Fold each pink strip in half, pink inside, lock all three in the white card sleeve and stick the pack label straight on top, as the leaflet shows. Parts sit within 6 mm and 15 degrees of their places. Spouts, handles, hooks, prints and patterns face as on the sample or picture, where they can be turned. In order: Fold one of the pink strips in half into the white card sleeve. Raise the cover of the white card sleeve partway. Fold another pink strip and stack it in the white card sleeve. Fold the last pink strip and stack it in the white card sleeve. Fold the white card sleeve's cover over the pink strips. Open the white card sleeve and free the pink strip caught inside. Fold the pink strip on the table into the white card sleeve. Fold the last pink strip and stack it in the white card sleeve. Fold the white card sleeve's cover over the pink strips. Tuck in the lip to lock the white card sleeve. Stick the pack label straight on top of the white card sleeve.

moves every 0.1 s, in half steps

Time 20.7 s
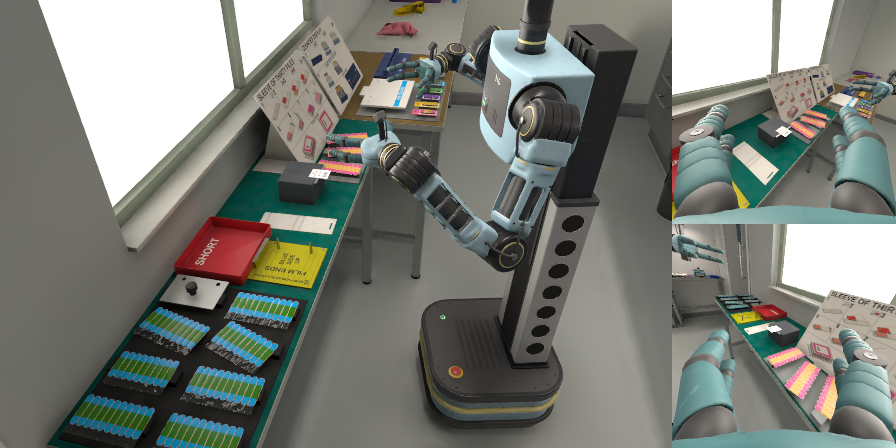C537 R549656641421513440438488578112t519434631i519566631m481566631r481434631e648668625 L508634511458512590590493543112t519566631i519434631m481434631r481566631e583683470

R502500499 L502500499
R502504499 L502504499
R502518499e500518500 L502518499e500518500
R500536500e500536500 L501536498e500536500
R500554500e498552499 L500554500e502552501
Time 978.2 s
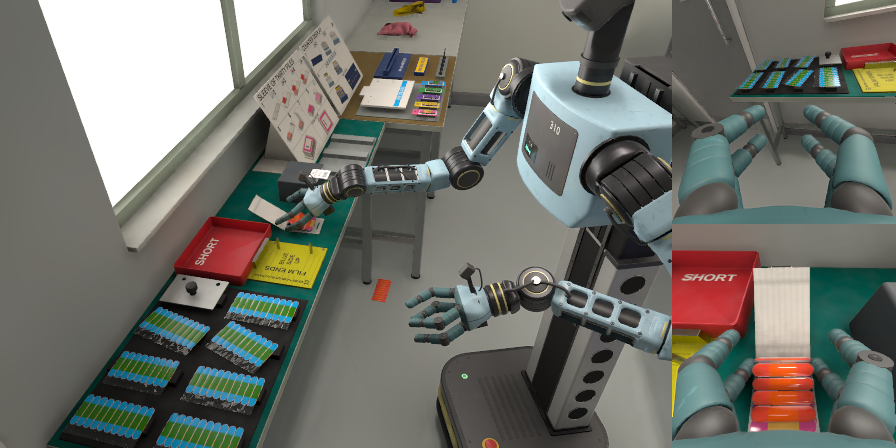C537 R460710544420557517520500598093t519446631i519555631m481538632r481460632e579681551 L531684418405530498503517598040t519528631i519472631m481472631r481528631e648660379

hold
hold
Rt500504500i500496500m500501499r500498499
R501498502
Ri500496500
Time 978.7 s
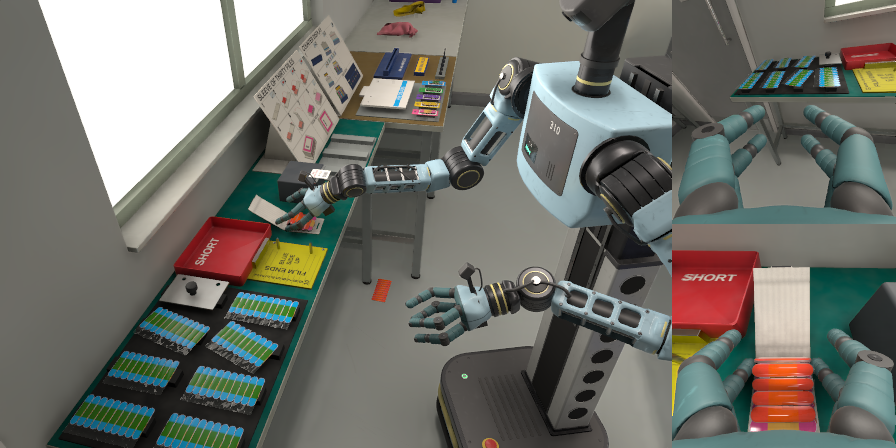C537 R460710544420557517520500598088t519448631i519553631m481539631r481458631e579681551 L531684418405530498503517598040t519528631i519472631m481472631r481528631e648660379

Rt500504500i500496500
Rt500504500i500496500
R502498501i500496500m500508500r500495500
hold
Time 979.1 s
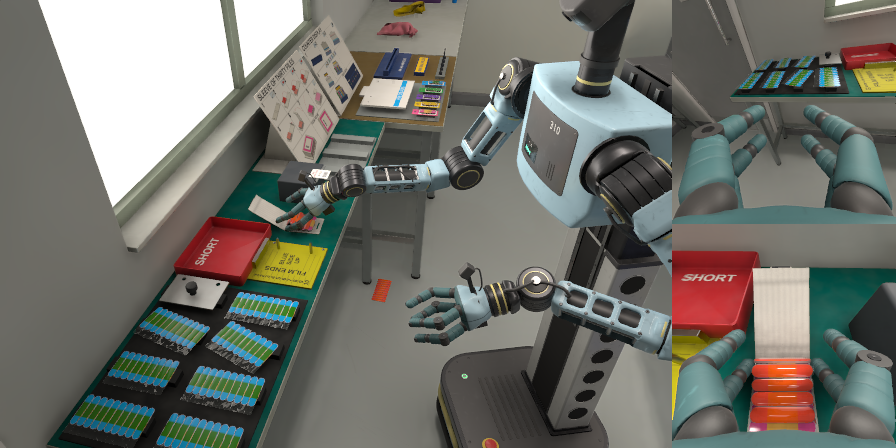C537 R460710544420557517520500598080t519453631i519549631m481540631r481457631e579681551 L531684418405530498503517598040t519528631i519472631m481472631r481528631e648660379

hold
Rm500504500r500498500
hold
hold
R504484499
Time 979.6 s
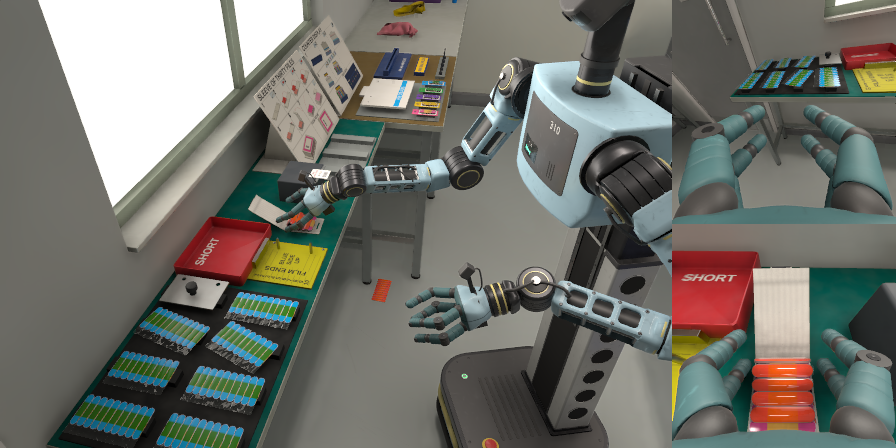C537 R460710544420557517520500598078t519453631i519547631m481547631r481453631e579681551 L531684418405530498503517598040t519528631i519472631m481472631r481528631e648660379

R509468499501500498500
R518444497499500496500
R527424494498500493500
R540410491498500493500e503500509
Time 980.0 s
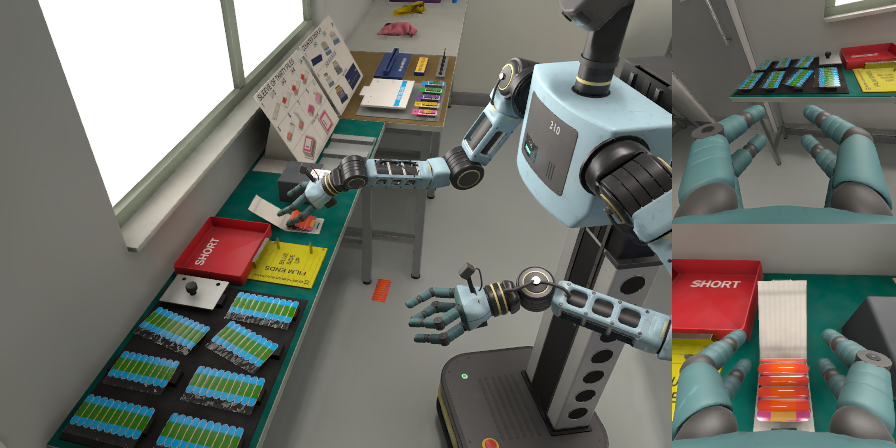C537 R462702543421559516520500598078t519453631i519547631m481547631r481453631e580681551 L531684418405530498503517598040t519528631i519472631m481472631r481528631e648660379

R549404490499500491500
R553408491499500491500
R549418490499500491500
R540436493
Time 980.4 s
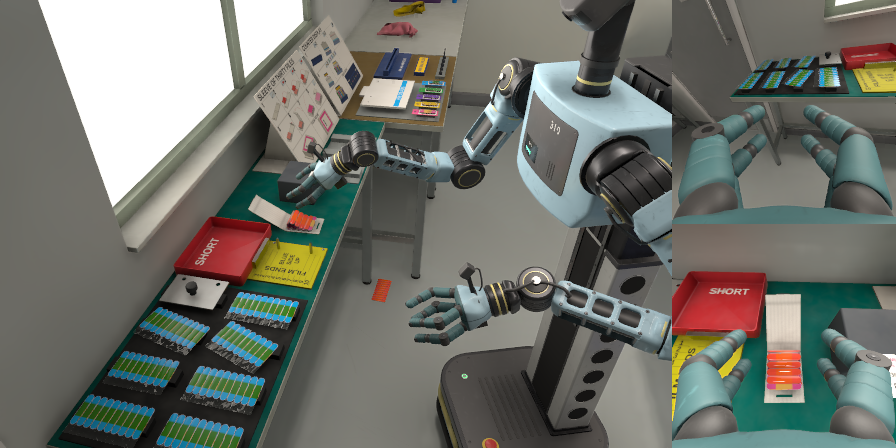C537 R470687542424563516520500598078t519453631i519547631m481547631r481453631e580681552 L531683418405530498503517598040t519528631i519472631m481472631r481528631e648660379

R526456496
R515476498
hold
hold
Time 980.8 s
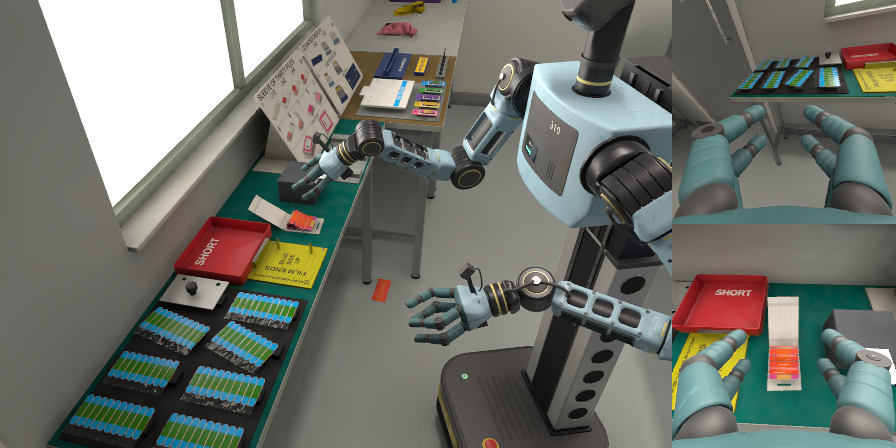C537 R474682541425564516520500598078t519453631i519547631m481547631r481453631e580681552 L531684418405530498503517598040t519528631i519472631m481472631r481528631e648660379

hold
R502498501
hold
R511498503501496498500t500502500i500496500m500496500r500504500
R527498508501492496500t500505500i500491500m500491500r500510500
R552496516502486492500t500501500i500497500m500497500r500503500e531506535
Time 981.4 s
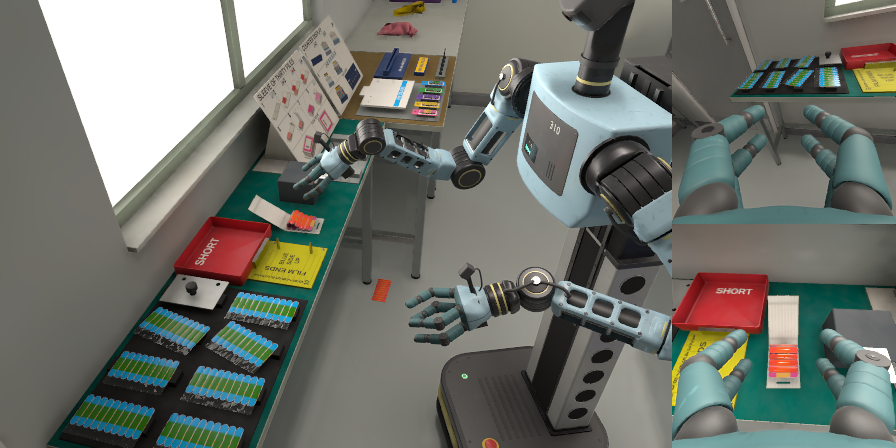C537 R474681541425564515519500598076t519454631i519546631m481546631r481454631e581682553 L531684418405530498503517598040t519528631i519472631m481472631r481528631e648660379

R580496524502478488500i500502500m500502500r500498500e551508551
R603496531504470487500
R617498536505464483500
R622500539505462483500
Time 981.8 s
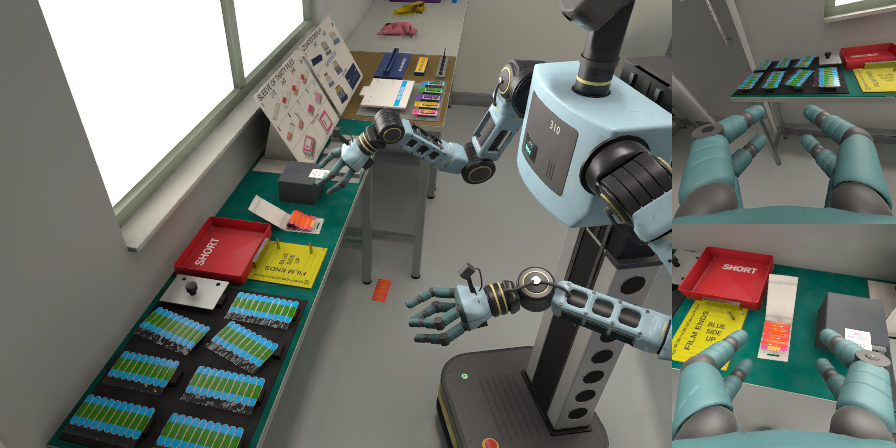C537 R490681545428569505504497600075t519455631i519546631m481545631r481455631e592683562 L531684418405530498503517598040t519528631i519472631m481472631r481528631e648659379

R623506542506462481500
R622514545506462481500
R621522549506462481500
R620528553504462480500
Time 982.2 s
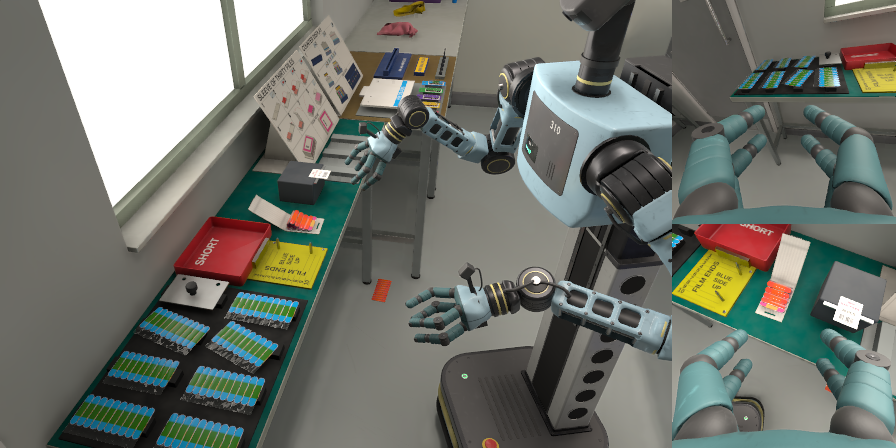C537 R508683551435575494484495599075t519454631i519546631m481546631r481454631e609681571 L531684418405530498503517598040t519528631i519472631m481472631r481528631e648660379

R617534556504462480500
R614538558506462481500
R612542557506462481500
R612542557506462481500
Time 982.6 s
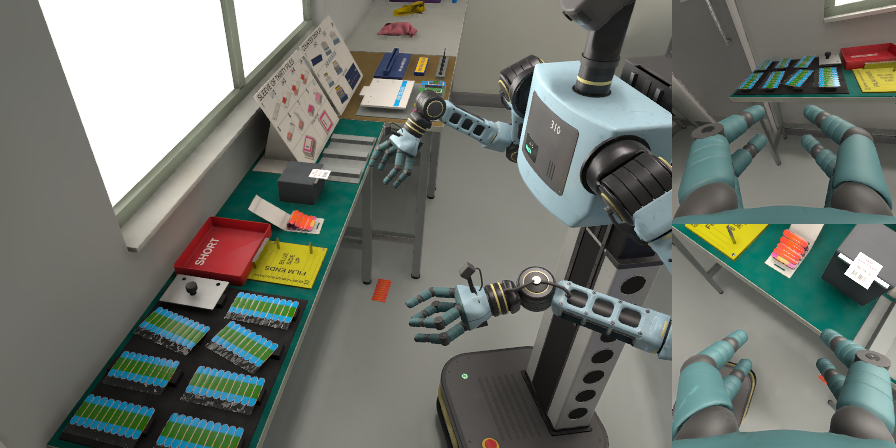C537 R530689561447583481460495591076t519454631i519546631m481546631r481454631e628676575 L531683419405530498503517598040t519528631i519472631m481472631r481528631e648660379

R614542558506462481500
R610542557506464481500
R605540555506466481500
R589534546505472485500
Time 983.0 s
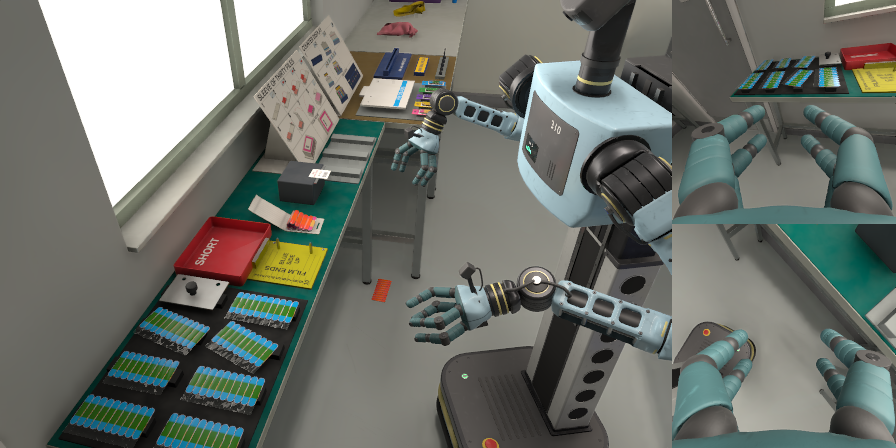C537 R548696570461588474441497581076t519454631i519546631m481546631r481454631e643668574 L531683419405530498503517598040t519528631i519472631m481472631r481528631e648660379

R567524535503478489500
R542516521502486492500
R522508511
hold
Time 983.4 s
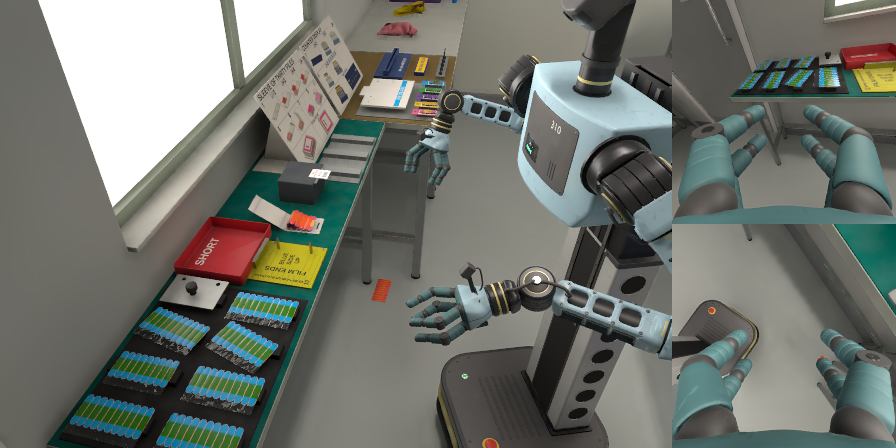C537 R557700574467590472433499574076t519454631i519546631m481546631r481454631e648664574 L531683419405530498503518598040t519528631i519472631m481472631r481528631e648660379

hold
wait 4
R498500499
hold
hold
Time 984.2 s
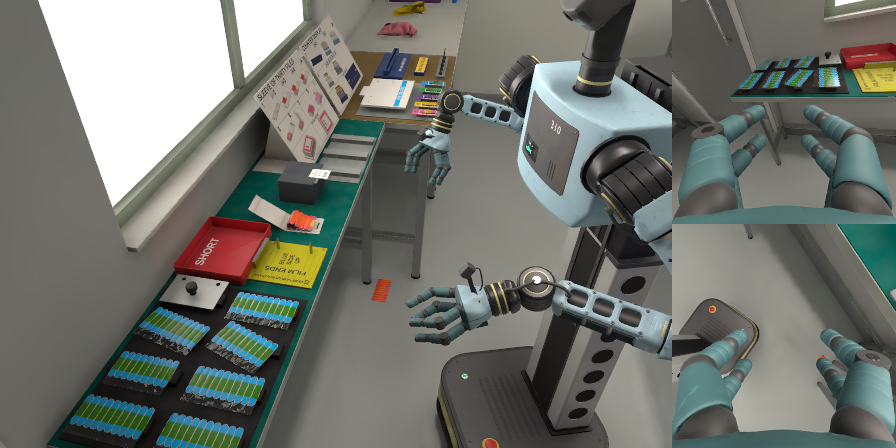C537 R557700574468590472433500574076t519454631i519546631m481546631r481454631e648664574 L531683419405530498503518598040t519528631i519472631m481472631r481528631e648660379

hold
B500499500
B498494502
B494484506
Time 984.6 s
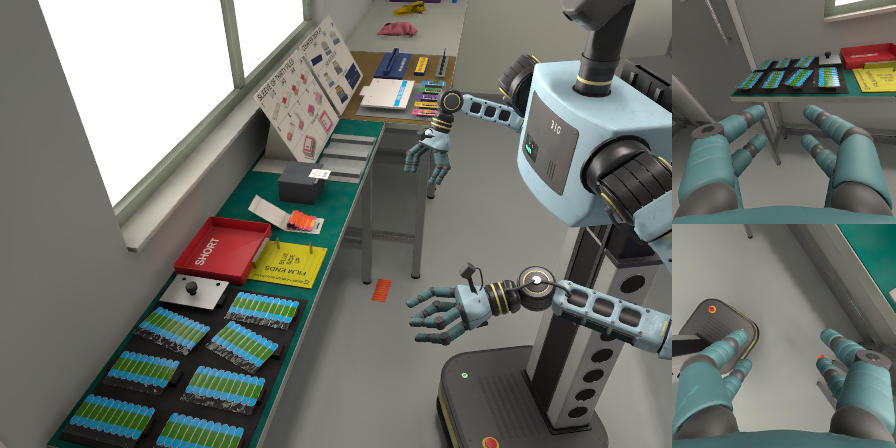C537 R557700575468591472432499574076t519454631i519546631m481546631r481454631e648664575 L532684419405530497503517598040t519528631i519472631m481472631r481528631e648660380

R501502502 B489471510
B486460513
B483451515
B480445518
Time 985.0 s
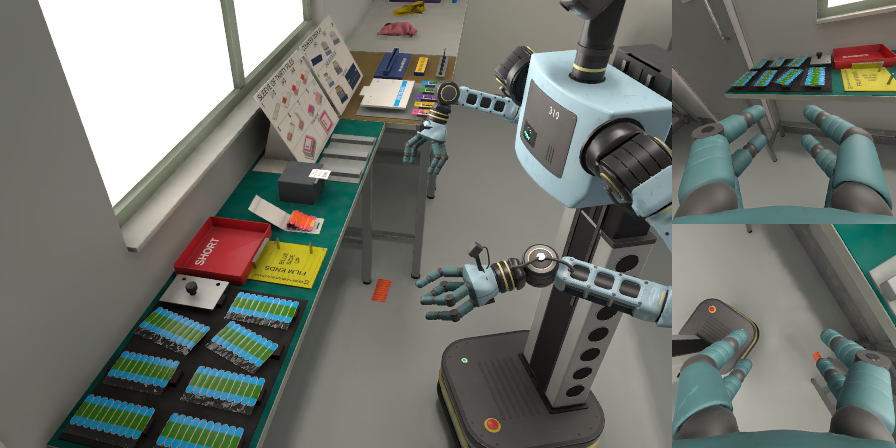C537 R558700589469591471430499571076t519454631i519546631m481546631r481454631e648664592 L538683432405530494500517598040t519528631i519472631m481472631r481528631e656660397

B479441519
B479439520
B479440519
B480444518
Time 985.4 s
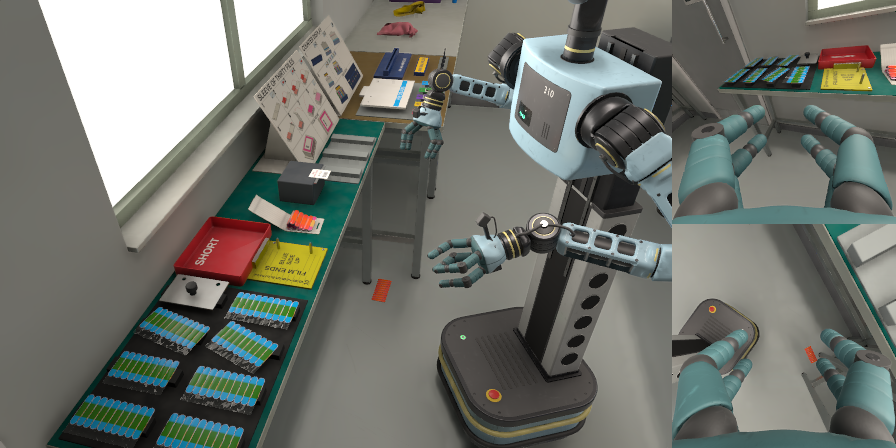C537 R558700614471590468425500567076t519454631i519546631m481546631r481454631e648664620 L549683457405530488493518598040t519528631i519472631m481472631r481528631e667660426

B483451516
B486459514
B489469511
B493480507
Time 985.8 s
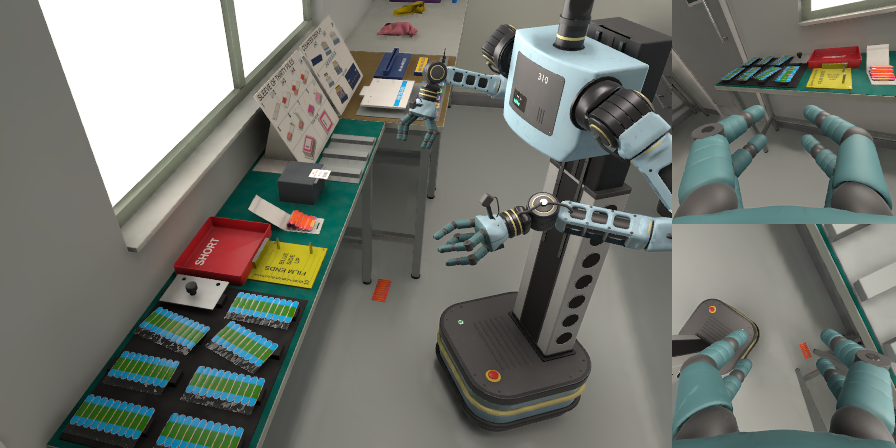C537 R557700628472590467423500564076t519454631i519546631m481546631r481454631e647664639 L554683470406530484489518598040t519528631i519472631m481472631r481528631e675659446

B497492502
hold
hold
hold
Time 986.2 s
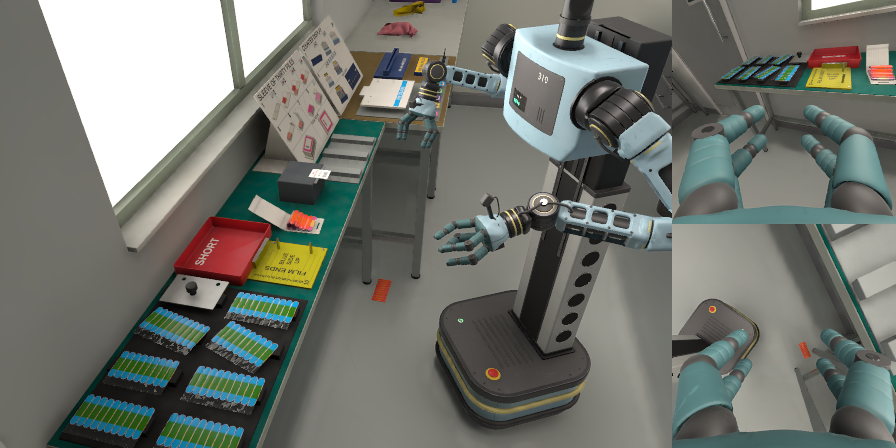C537 R557700628473591468423499564076t519454631i519546631m481546631r481454631e647664641 L554684470406530484489517598040t519528631i519472631m481472631r481528631e675659449

hold
hold
hold
hold
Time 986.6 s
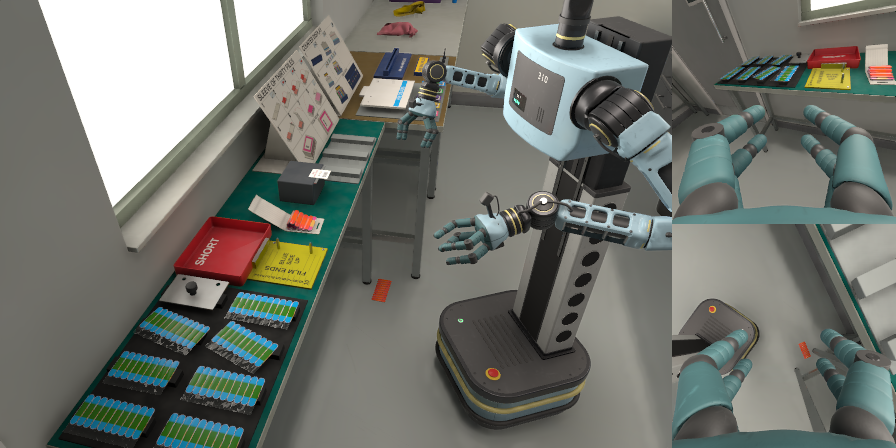C537 R557700629473590467423500564076t519454631i519546631m481546631r481454631e647664641 L554683471406530484489518598040t519528631i519472631m481472631r481528631e675660449

hold
R500502500 L500502500
R500506500 L500506500
R500512500e500514500 L500512500e500514500
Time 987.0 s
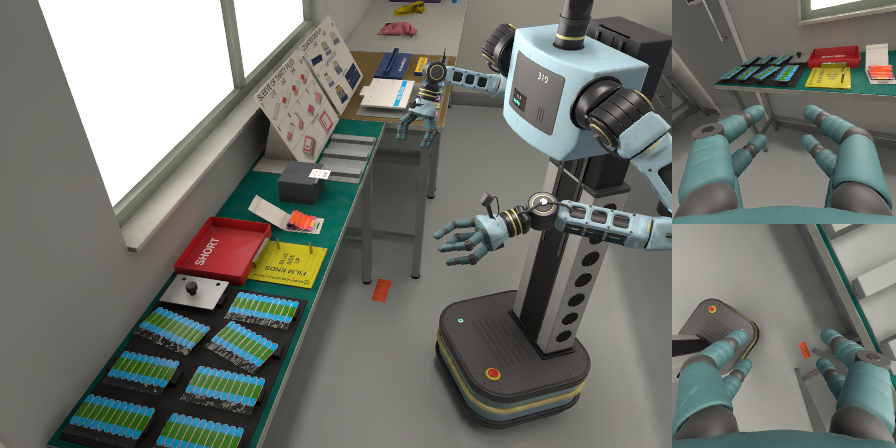C537 R557701629473590467423500564076t519454631i519546631m481546631r481454631e647664641 L554684471406530484489518598040t519528631i519472631m481472631r481528631e675660449

R500520500e500524500 L500520500e501522498
R500530500e499534502 L500530500e499532498
R500538500e500540500 L500538500e501538498
R500546500e500546500 L500546500e500546500
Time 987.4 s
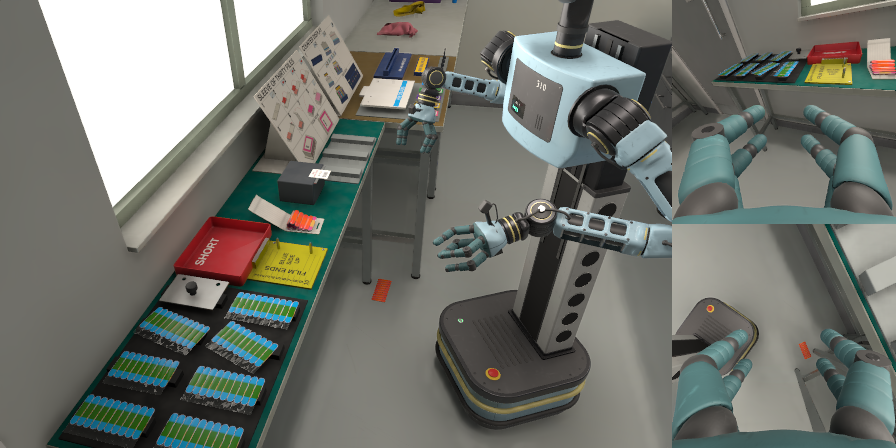C537 R557706629473590467423500564076t519454631i519546631m481546631r481454631e647669641 L554689471406530484489518598040t519528631i519472631m481472631r481528631e675664449

R500552500e501550498 L500552500e501552502
R500560500e502552499 L500560500e503556505
R500562500e502552499 L500562500e503556505
R502560501e502552499 L500560500e503556505
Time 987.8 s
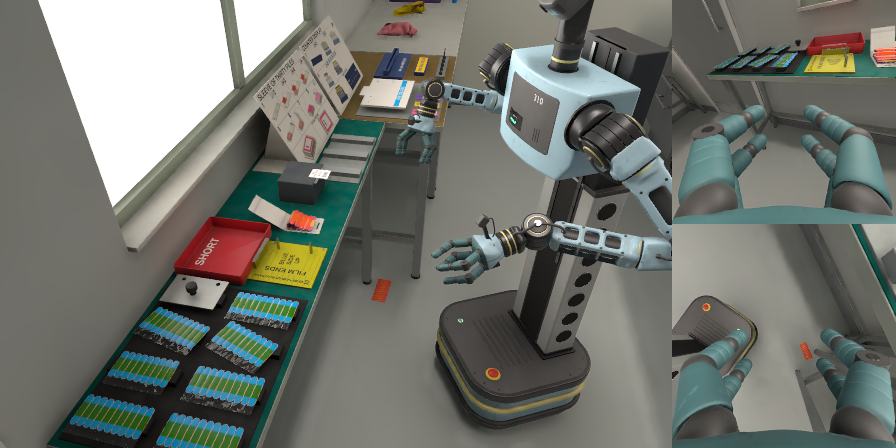C537 R557716629473590467423500564076t519454631i519546631m481546631r481454631e647678641 L554699471406530484489517598040t519528631i519472631m481472631r481528631e675673449

R502554501e501552498 L501554498e502554501
R500552500e500554500 L501552498e501552498
R500550500e500554500 L502552501e501552498
R500552500e500554500 L502552501e500552500
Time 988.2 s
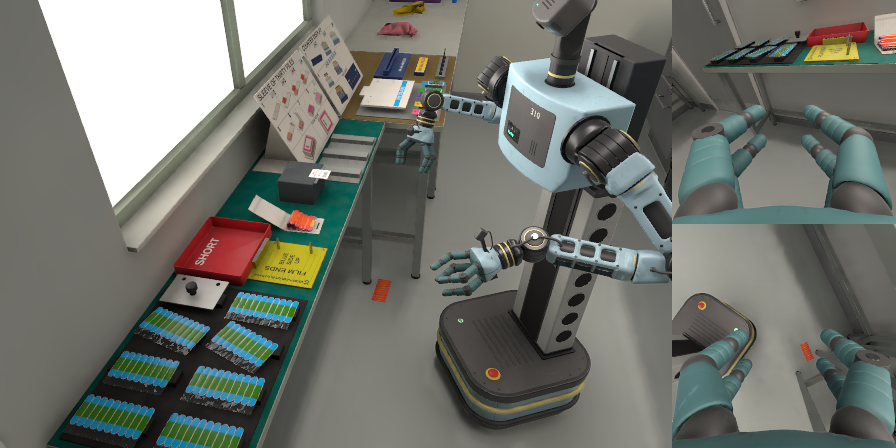C537 R557725629473590467423500564076t519454631i519546631m481546631r481454631e647687641 L554708471406530484489518598040t519528631i519472631m481472631r481528631e675682450

R500554500e500554500 L500554500e500554500
R500556500e500554500 L500556500e500554500
R500552500e500554500 L500554500e500554500
R500550500e499552502 L500552500e501552498
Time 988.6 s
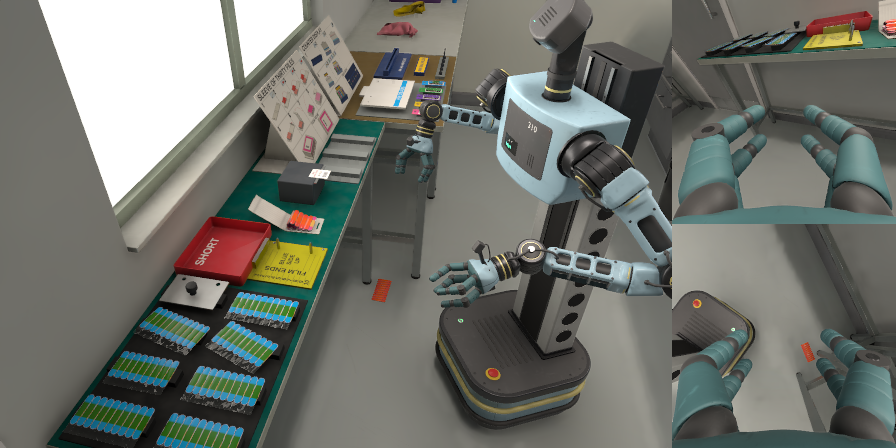C537 R557733629473590467423500564076t519454631i519546631m481546631r481454631e647696641 L554716471406530484489517598040t519528631i519472631m481472631r481528631e675691450

R500552500e500552500 L500552500e500554500
R500554500e500552500 L500552500e500552500
R500552500e500552500 L500552500e500552500
R500550500e500552500 L500552500e500552500
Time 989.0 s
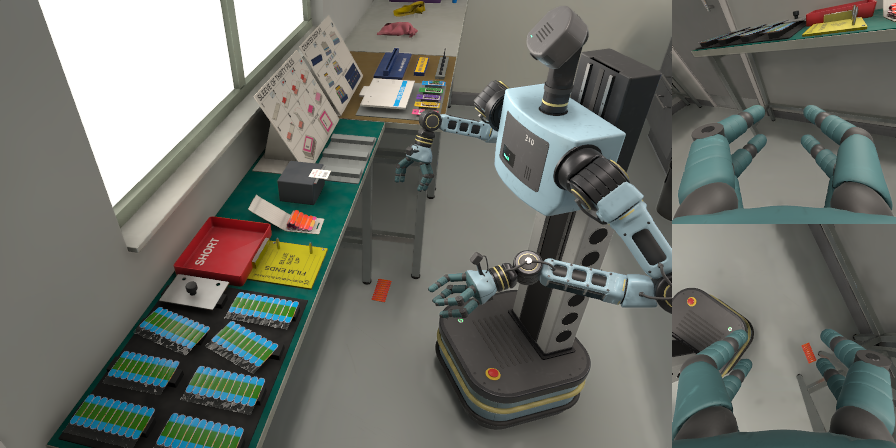C537 R557743629473590467423500564076t519454631i519546631m481546631r481454631e647704641 L554726471406530484489517598040t519528631i519472631m481472631r481528631e675700450

R500550500e500552500 L500552500e500552500
R500552500e500552500 L500550500e500552500
R500552500e500552500 L500550500e501552498
R500552500e500552500 L501550498e501552498
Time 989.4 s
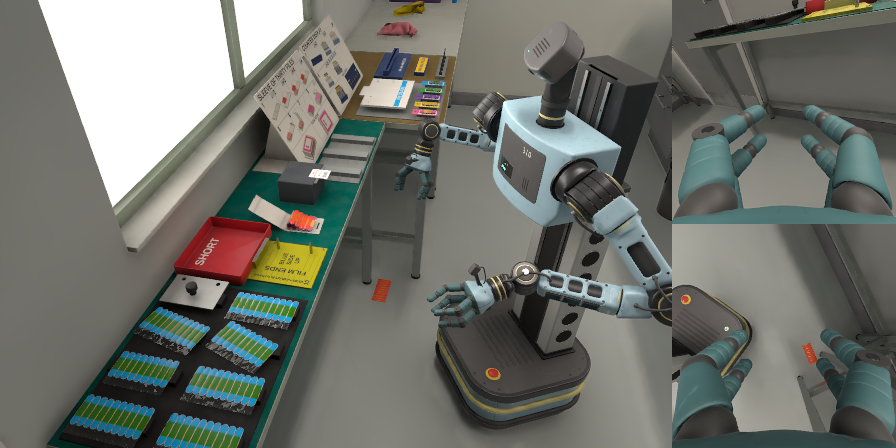C537 R557752629473590467423500564076t519454631i519546631m481546631r481454631e647713641 L554735471406530484489518598040t519528631i519472631m481472631r481528631e675709450

R500550500e500552500 L501552498e501552498
R500550500e500552500 L500552500e501552498
R500554500e500552500 L500554500e500554500
R500554500e500554500 L500554500e500554500
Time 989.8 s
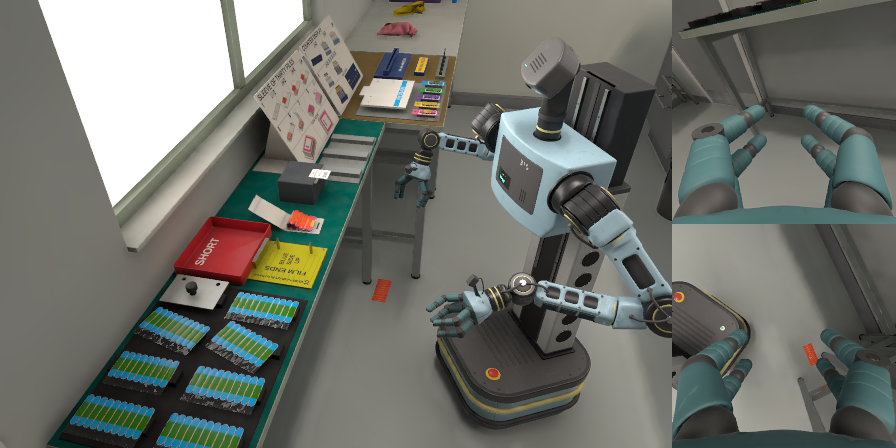C537 R557760629473590467423500564076t519454631i519546631m481546631r481454631e647722641 L554744471406530484489518598040t519528631i519472631m481472631r481528631e675718450

R501556498e500554500 L500556500e502554501
R501552498e500554500 L500552500e500554500
R500552500e500554500 L500554500e500554500
R502550501e500554500 L500550500e501552498
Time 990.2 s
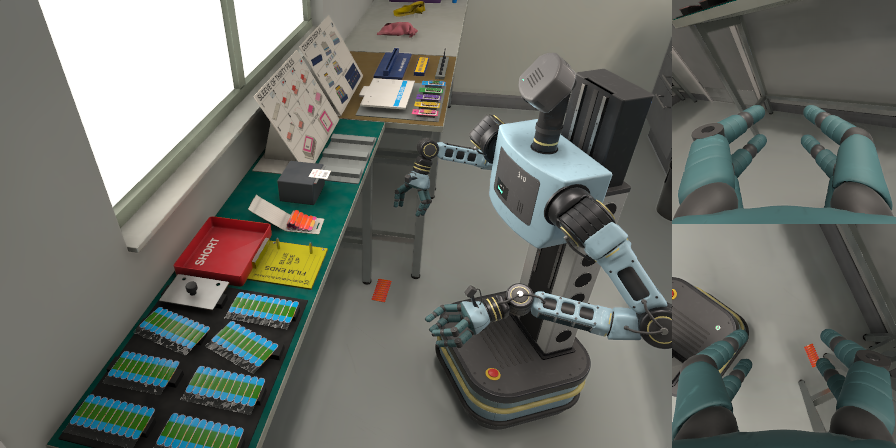C537 R557768629473590467423500564076t519454631i519546631m481546631r481454631e647731641 L554751471406530484489518598040t519528631i519472631m481472631r481528631e675727450

R500552500e500554500 L502552501e501552498
R500552500e500554500 L502552501e501552498
R500556500e500554500 L500556500e500554500
R500554500e500554500 L500554500e500554500
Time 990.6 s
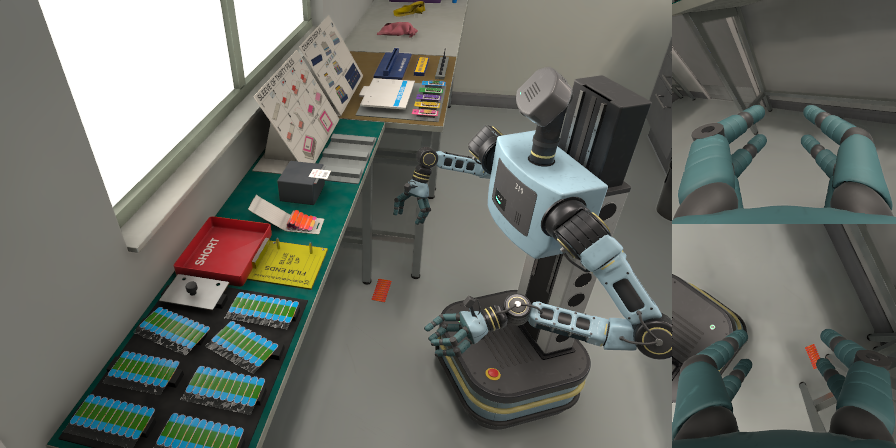C537 R557778629473590467423500564076t519454631i519546631m481546631r481454631e647740641 L554762471406530484489518598040t519528631i519472631m481472631r481528631e675736450

R500554500e500554500 L500554500e500554500
R500552500e500554500 L500552500e500554500
R500552500e500554500 L500554500e500554500
R500552500e500552500 L500552500e500554500
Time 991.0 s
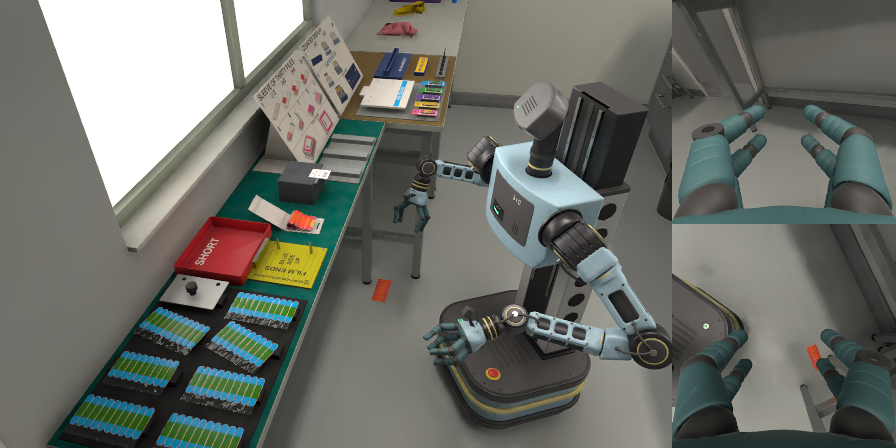C537 R557787629473590467423500564076t519454631i519546631m481546631r481454631e647749641 L554771471406530484489518598040t519528631i519472631m481472631r481528631e675745450

R500552500e500552500 L500552500e500552500
R500552500e500552500 L500550500e500552500
R500548500e500552500 L500548500e499550498
R500542500e499550502 L501542498e498548493
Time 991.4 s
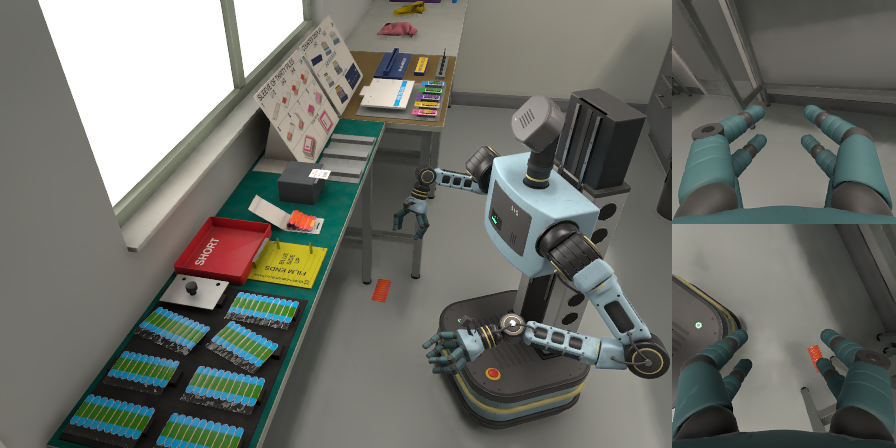C537 R557796629473590467423500564076t519454631i519546631m481546631r481454631e647758641 L554779471406530484489518598040t519528631i519472631m481472631r481528631e675753450

R500534500e499546504 L501534498e499540491
R502526501e499534502 L500526500e498530493
R501518498e500520500 L500518500e499520498
hold
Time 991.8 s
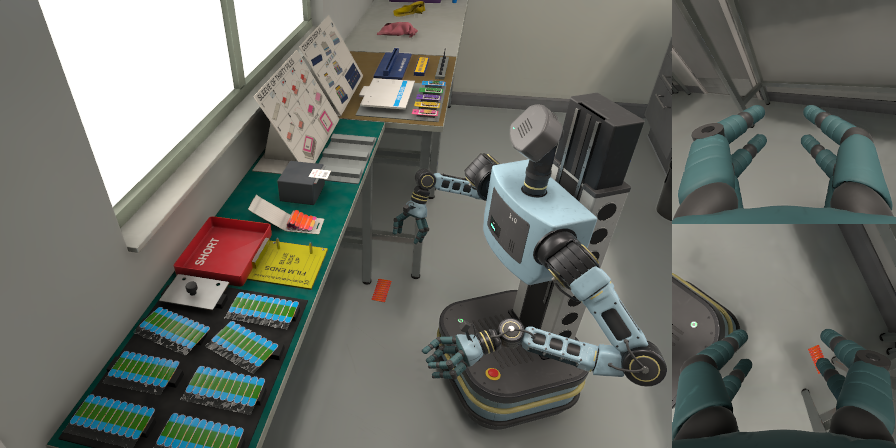C537 R557800629473590467423500564076t519454631i519546631m481546631r481454631e647764641 L554783471406530484489518598040t519528631i519472631m481472631r481528631e675759448

R500504500
hold
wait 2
R500502500
R501508498e500508500 L500508500e500510500
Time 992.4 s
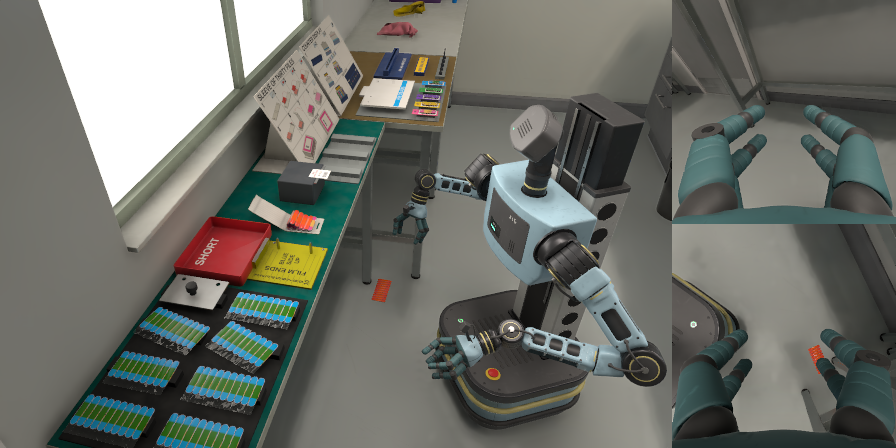C537 R557800629473590467423500564076t519454631i519546631m481546631r481454631e647764641 L554783471406530484489518598040t519528631i519472631m481472631r481528631e675759449

R501520498e500520500 L500520500e500522500
R500536500e500536500 L500536500e500536500
R500550500e501546498 L500550500e501548502
R500562500e501552496 L500562500e502556507
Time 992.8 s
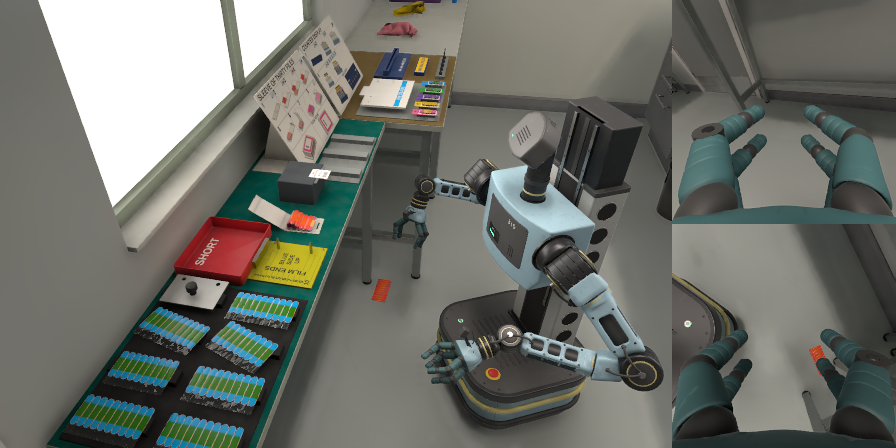C537 R557806629473590467423500564076t519454631i519546631m481546631r481454631e647769641 L554790471406530484489518598040t519528631i519472631m481472631r481528631e675764449

R500562500e501554498 L500562500e502556507
R500558500e501554498 L500558500e501554502
R500552500e500552500 L500554500e500552500
R500552500e500552500 L500552500e500552500
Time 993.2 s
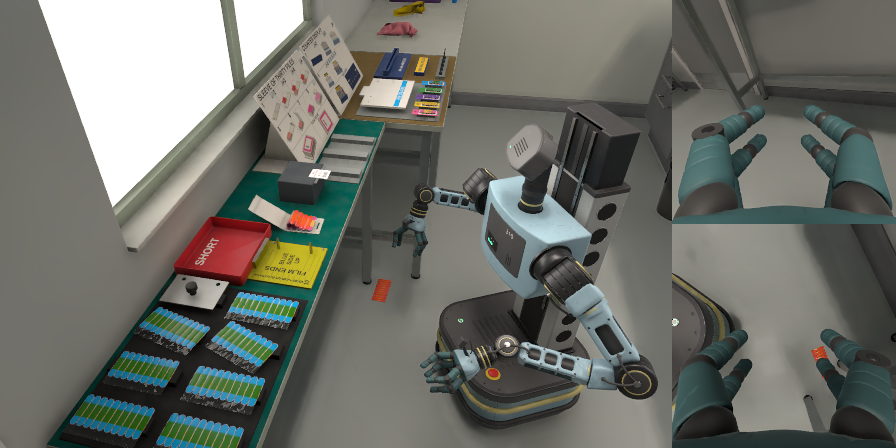C537 R557816629473590467423500564076t519454631i519546631m481546631r481454631e647778641 L554800471406530484489517598040t519528631i519472631m481472631r481528631e675774450

R500554500e500552500 L500554500e501554502
R500552500e500552500 L500550500e500552500
R500550500e500552500 L502552501e500552500
R500550500e500552500 L502550501e501552498
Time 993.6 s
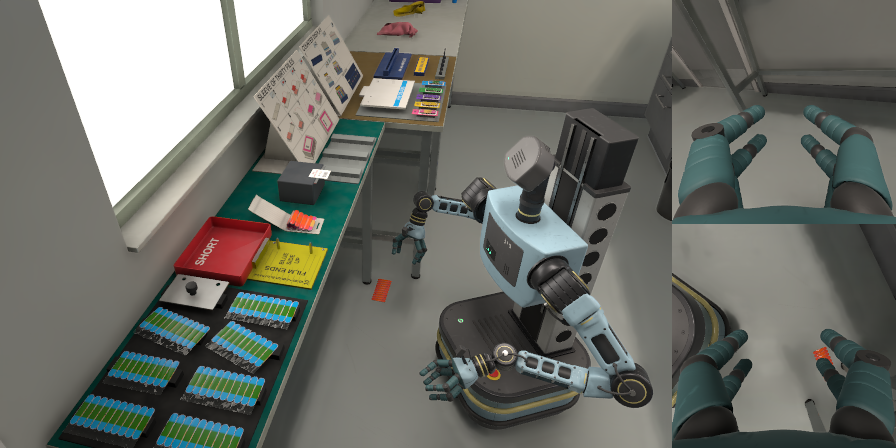C537 R557824629473590467423500564076t519454631i519546631m481546631r481454631e647787641 L554807471406530484489518598040t519528631i519472631m481472631r481528631e675782450

R500552500e500554500 L500554500e500554500
R500554500e500554500 L500554500e500554500
R500554500e500554500 L500554500e500554500
R500554500e500554500 L500552500e500554500
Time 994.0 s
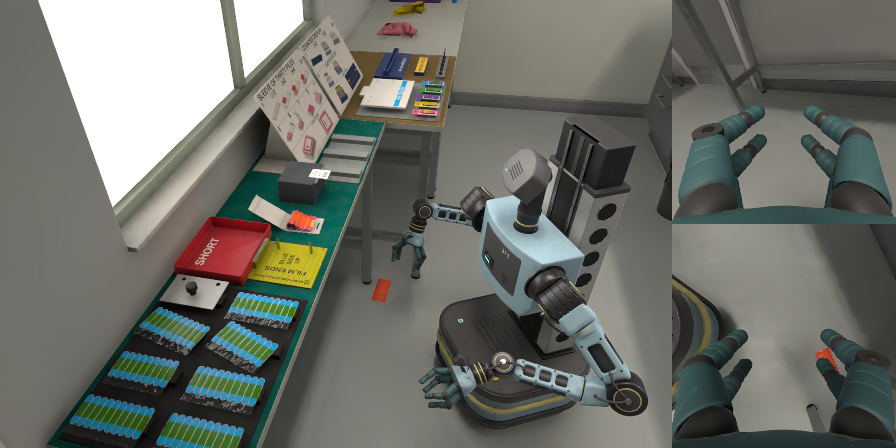C537 R557834629473590467423500564076t519454631i519546631m481546631r481454631e647796641 L554817471406530484489518598040t519528631i519472631m481472631r481528631e675791450

R500548500e499552502 L500548500e499552496
R500538500e499550504 L500538500e497546491
R500522500e499534504 L500524500e497530491
hold
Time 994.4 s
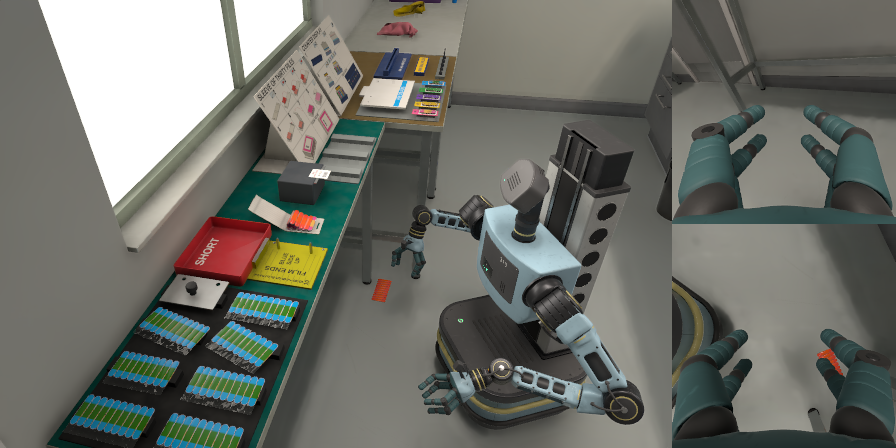C537 R557840629473591468423499564076t519454631i519546631m481546631r481454631e647804641 L554823471406530484489518598040t519528631i519472631m481472631r481528631e675799449

hold
hold
R495518509502496499500
R488536517505492497500
R476562530508486494500
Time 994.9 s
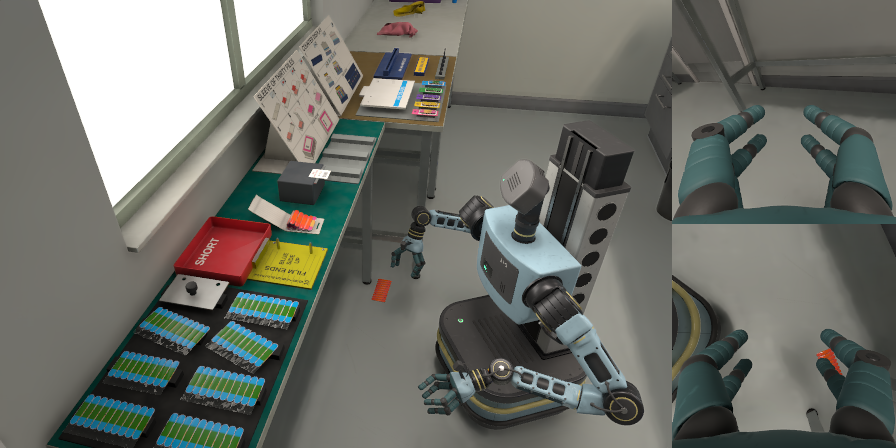C537 R557842630474591468422499562076t519454631i519546631m481546631r481454631e646805642 L554823471406530484489517598040t519528631i519472631m481472631r481528631e675800448

R466584542512480493500
R460602550515476492500
R458612556517474493500
R457614558519474493500
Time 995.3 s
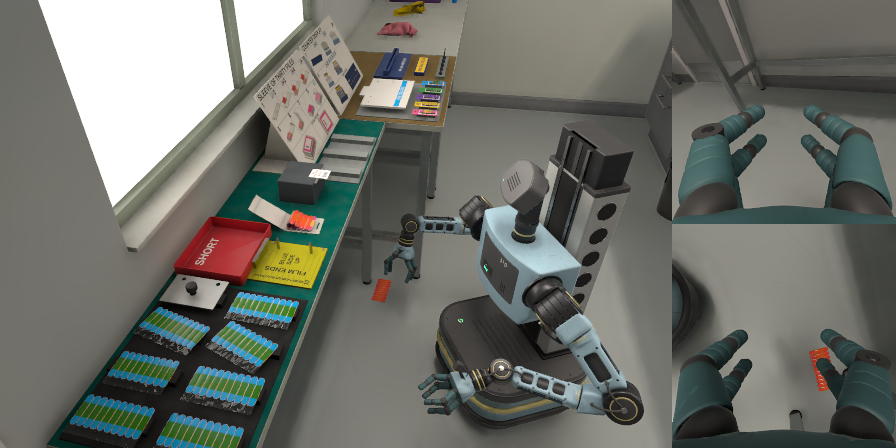C537 R551858637482594471414499552076t519454631i519546631m481546631r481454631e637806648 L554823471406530484489518598040t519528631i519472631m481472631r481528631e675800448

R457616560519474493500
R457616560519474493500
R457616560519472493500
R458610556519474493500
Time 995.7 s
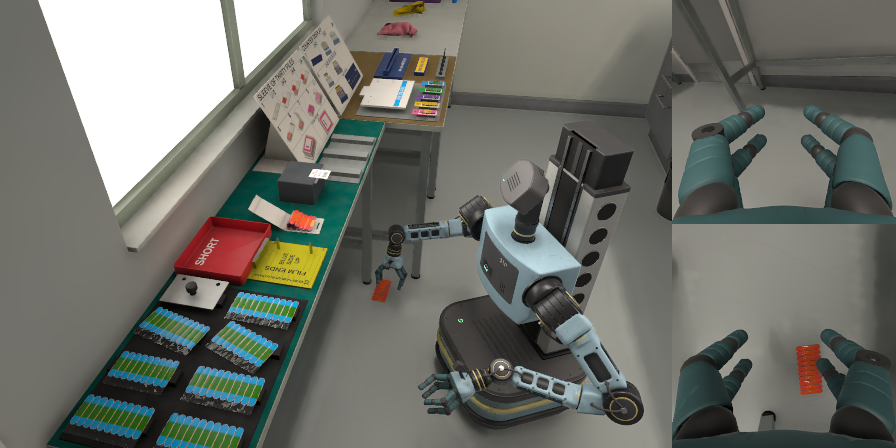C537 R543878647490597478407499538076t519454631i519546631m481546631r481454631e623808652 L554823471406530484489518598040t519528631i519472631m481472631r481528631e675800448

R461600551517476493500
R471578541514482494500
R479554529509486497500
R488530517
